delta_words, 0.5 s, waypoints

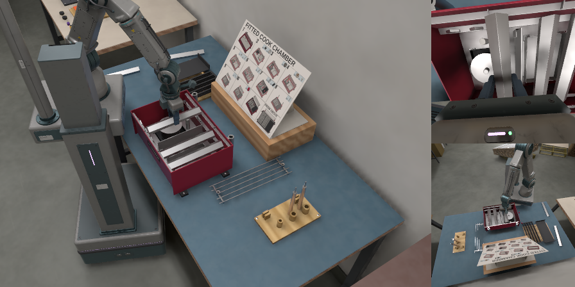R -169 1099 1144, 0 100 -1, 50 -1 -86, 36. Base. Camera 1252, 0 74 68, 100 0 0

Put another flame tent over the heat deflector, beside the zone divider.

R right 3 down 7 near 4 tipaway 0 close 10 B500500500
